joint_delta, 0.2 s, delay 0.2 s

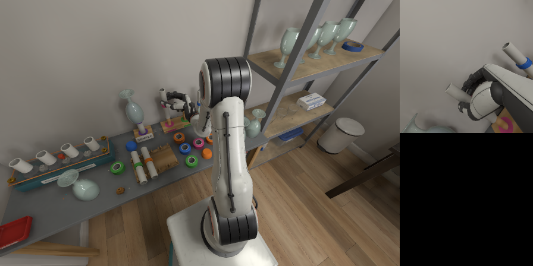R joints 16 29 127 127 79 -102, 725 -8 223, 65 75 -5, 75 -66 -1, 26, tips 22 44 176, 34 91 178, 9 91 177, -15 61 79, -31 60 72. Torso joints 460. Base. Camera 11 122 763, 58 -28 -76, -44 -90 0

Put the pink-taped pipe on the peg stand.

R500564484490553455485t506543482i497476492m499479490r500500500l501500500 B500500500
